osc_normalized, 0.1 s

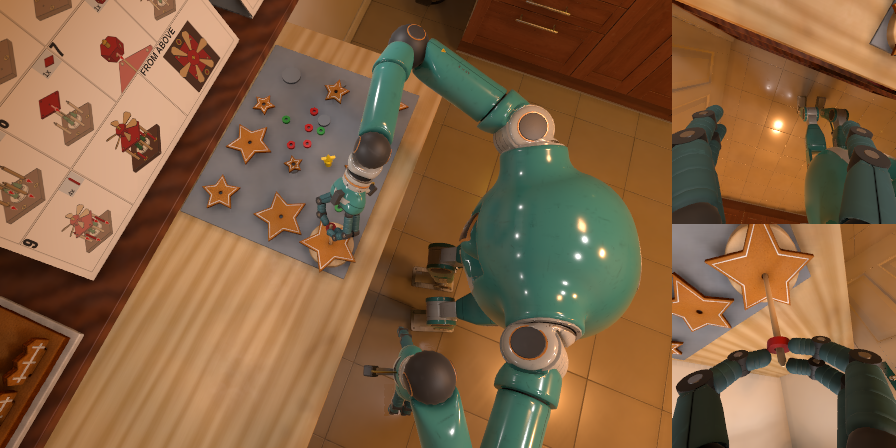R 495 7 175, 31 49 -81, -69 71 17, 15, tips 0 -21 130, 12 12 131, -12 9 131. L 325 296 229, 1 1 -100, 0 -100 -1, 126, tips 0 75 145, 12 -74 147, -12 -74 147. Base. Camera 468 273 1058, 1 -31 -95, -100 -10 2

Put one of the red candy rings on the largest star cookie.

[0.001, -0.001, -0.111, 0.000, 0.000, 0.000, 0.81, 0.000, 0.000, 0.000, 0.000, 0.000, 0.000, 0.000, 0.000, 0.000, 0.000, 0.000, 0.000, 0.000, 0.000, 0.000, -1.00, 0.000, 0.000, 0.000, 0.000, 0.000, 0.000, 0.000, 0.000, 0.000, 0.000, 0.000, 0.000]
